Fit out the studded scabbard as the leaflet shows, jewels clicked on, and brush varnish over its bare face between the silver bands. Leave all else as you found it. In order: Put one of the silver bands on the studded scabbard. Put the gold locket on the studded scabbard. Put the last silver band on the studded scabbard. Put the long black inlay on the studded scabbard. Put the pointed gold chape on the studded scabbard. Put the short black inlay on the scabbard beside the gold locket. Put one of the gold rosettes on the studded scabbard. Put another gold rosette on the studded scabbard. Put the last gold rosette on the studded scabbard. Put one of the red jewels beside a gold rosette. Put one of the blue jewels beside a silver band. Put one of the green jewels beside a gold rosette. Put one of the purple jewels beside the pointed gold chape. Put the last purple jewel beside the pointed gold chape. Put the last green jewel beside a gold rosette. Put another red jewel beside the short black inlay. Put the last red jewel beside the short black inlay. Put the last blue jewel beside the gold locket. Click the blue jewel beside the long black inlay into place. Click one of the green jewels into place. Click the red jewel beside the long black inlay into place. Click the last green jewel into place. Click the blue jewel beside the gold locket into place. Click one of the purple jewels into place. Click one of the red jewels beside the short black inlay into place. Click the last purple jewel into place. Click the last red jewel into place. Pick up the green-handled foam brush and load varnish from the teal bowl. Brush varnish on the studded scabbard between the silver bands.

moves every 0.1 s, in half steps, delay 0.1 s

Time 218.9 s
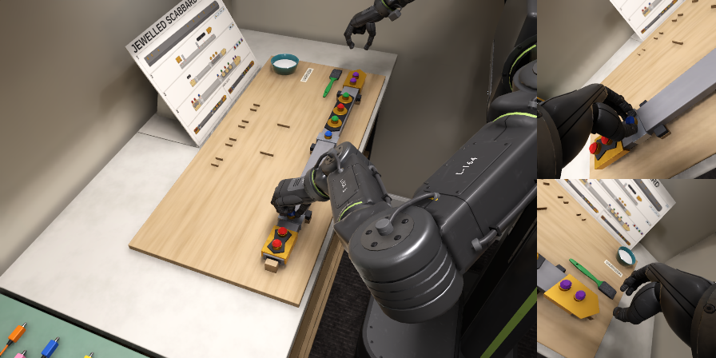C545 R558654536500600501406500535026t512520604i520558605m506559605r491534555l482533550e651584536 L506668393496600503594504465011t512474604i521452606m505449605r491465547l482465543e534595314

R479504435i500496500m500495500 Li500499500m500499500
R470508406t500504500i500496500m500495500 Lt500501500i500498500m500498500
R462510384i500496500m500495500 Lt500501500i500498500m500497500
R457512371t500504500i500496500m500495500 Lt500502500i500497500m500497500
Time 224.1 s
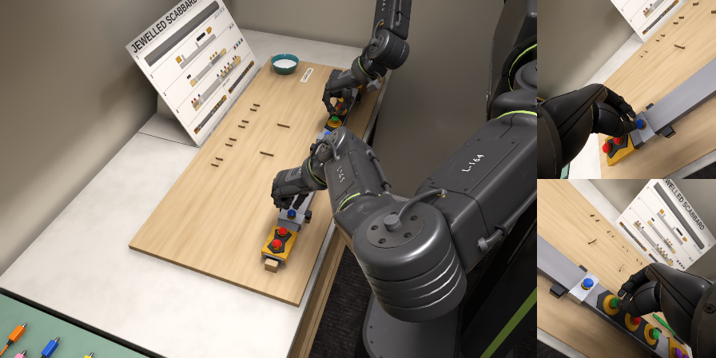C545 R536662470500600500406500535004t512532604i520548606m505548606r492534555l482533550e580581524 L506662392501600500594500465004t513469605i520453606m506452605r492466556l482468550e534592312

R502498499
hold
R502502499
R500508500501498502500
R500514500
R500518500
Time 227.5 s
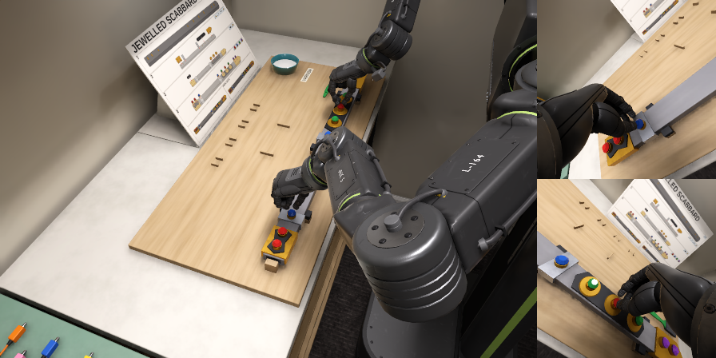C545 R541663482500600500406500535004t513532605i520548606m505547605r492534555l482533550e594581532 L506662392501600500594500465004t513469605i520453606m506452605r492466556l482468550e534592312

R503518501e507530502
R504518500m500500501
R504520500
R503520501
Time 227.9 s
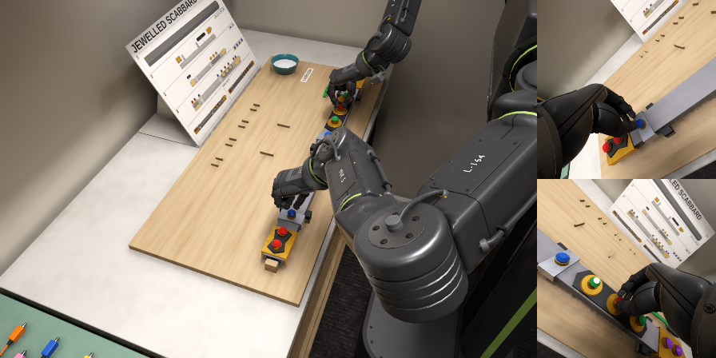C545 R541666482500600500406500535007t513529605i520548606m505551606r492534555l482533550e595586533 L507662392500600500594500465004t513469605i520453606m506452605r492466556l482468550e534592312

R501512502m500496499
R503498501
R504484505t500503499m500496499
R511474524m500495499
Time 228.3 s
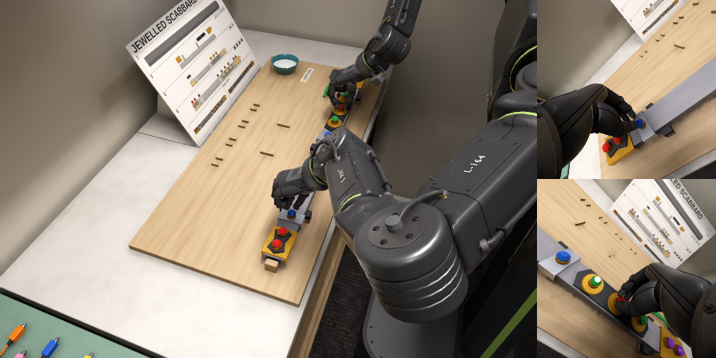C545 R541665482500600500406500535007t513529605i520548606m505550606r492534555l482533550e595586533 L506662392501600500594499465004t513469605i520453606m506452605r492466556l482468550e534592312

R519470544t499503499m500494498
R529476558m500498499e584498528
R530486561t499500500m500501500e589508526
R524496551t500499501e576514520
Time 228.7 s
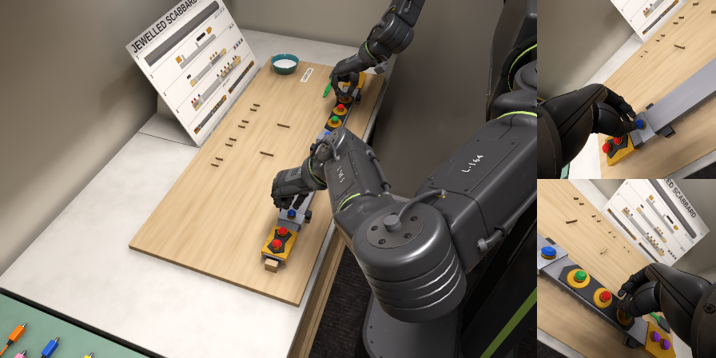C545 R543662489500600500406500535002t512532604i520548606m505545605r492534555l482533550e603584536 L506662392501600500594500465004t513469605i520453606m506452605r492466556l482468550e534592312

R516500537t500499500m500502500e551512510
R508500521e527508504
Rm500501500
hold
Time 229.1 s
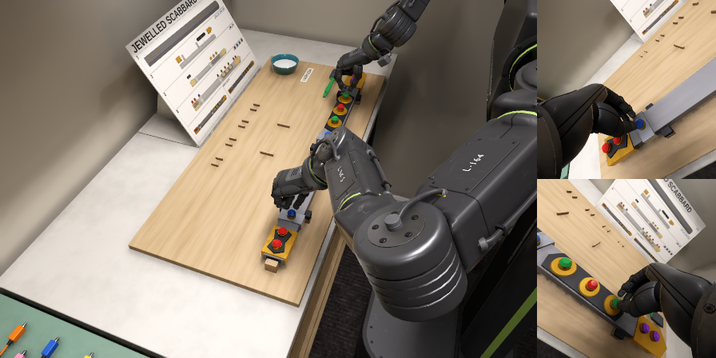C545 R546661495500600500406500535004t512531604i520548606m505548605r492534555l482533550e614586539 L506662393501600500594499465004t513469605i520453606m506452605r492466556l482468550e534592312

hold
R503506501 L502508499
R503512501501502502500 L503516501501500502500
R503518501 L503522501
R500518500 L502524499e493504509
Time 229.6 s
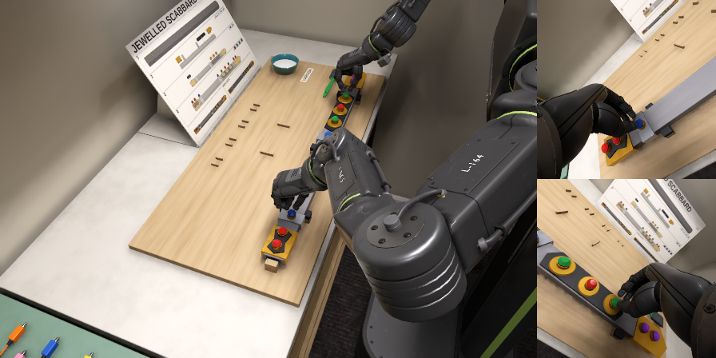C545 R546663495500600500406500535005t512531604i520548606m505548605r492534555l482533550e614587539 L506663393500600500594500465004t513469605i520453606m506452605r492466556l482468550e534593313

R500520500 L502522499
R502518499 L502520499
R502518499 L502518499
R504518499 L504520499
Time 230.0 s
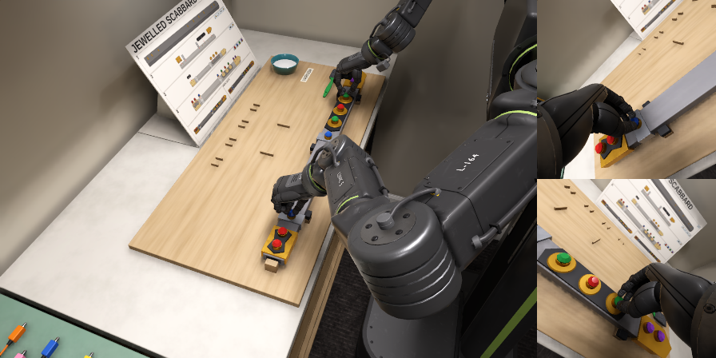C545 R546665496499600500407499535005t512530604i520548606m505548605r492534555l482533550e613588538 L506666393499600501594501465004t513469605i520453606m505452605r492466556l482468550e533593314

R502518499499500498500t501503499i500497499m500498499
R500512500t502508498i499495498m500496498r500500498l500500498 L502514499
R502498499t502507498m500495498 L502502499i500499499m500501502
R503484503i499496499r500500497 L500486496
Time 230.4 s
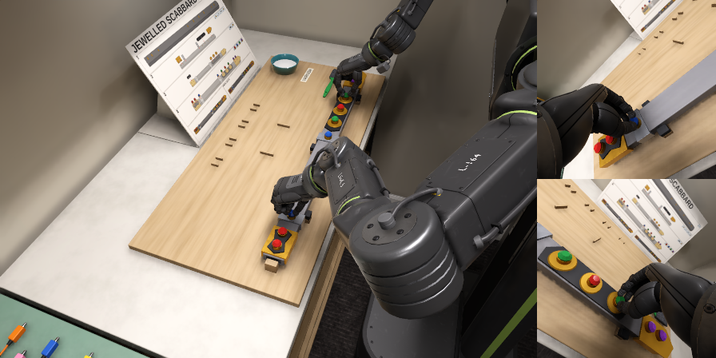C545 R546666496499600500406499535006t511530604i520547605m505550605r492534555l482533550e613588538 L506666393499600501594501465005t513470605i520453606m505452604r492466556l482468550e533594314

R513474529l500501498 L495474481t500498499
R527470558r500501499 L487464460t499498499m500501501
R539476584r500501499 L485470444t499499500i500500501m500500499
R544486592t500496502i501503501m500502502r500500503l500500501 L483482440t500501500m500500499
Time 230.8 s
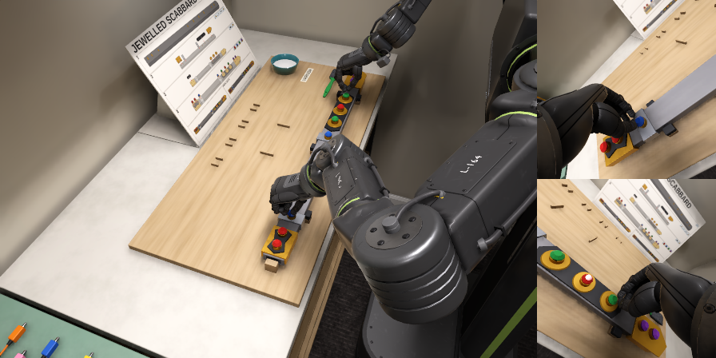C545 R548663501500600500406500535000t513535602i519544605m505545604r492534552l482534547e623586540 L505663389500600500594500465003t513468604i520452605m505453606r492466556l482468550e537591309

R535494579r500500502 L484494448i500501500
R523498560m500502501 L486498463
R512500532r500500502l500500501 L491500478
R506500515
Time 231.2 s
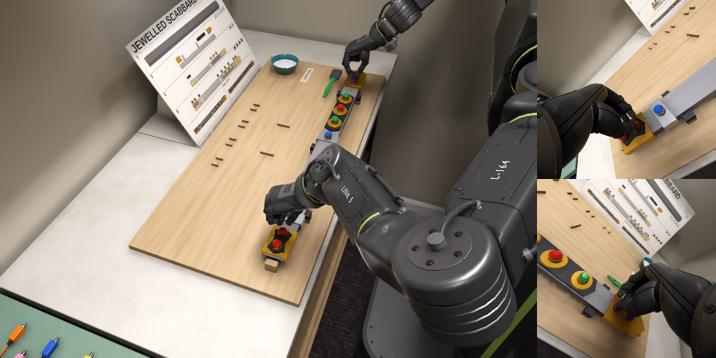C545 R553661513500600500406500535003t513532604i520547605m505547606r492534554l482534548e634585540 L502661381500600501594500465004t513469604i520453605m505453605r492466556l482468550e542589305

hold
Rl501500501 L502498499
hold
hold
R501508497l500499501 L500506500
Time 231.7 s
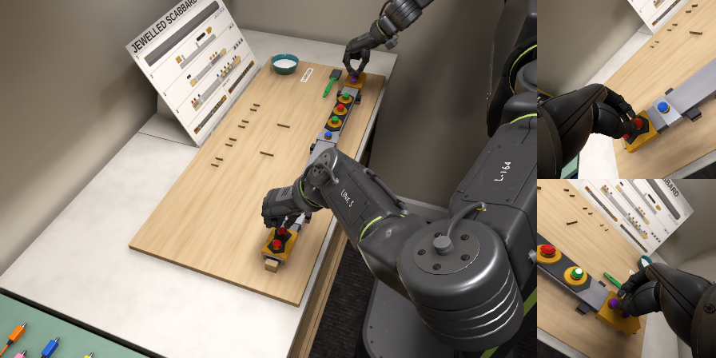C545 R554661515500600500406500535004t513531605i520547606m505548605r492534556l482534549e636585539 L502661380500600500594500465004t513469604i520453605m505453605r492466556l482468550e543589304

R501518497 L500512500498500501500
R499524498 L501518502
R499524498 L503520501
R500522500 L502520499
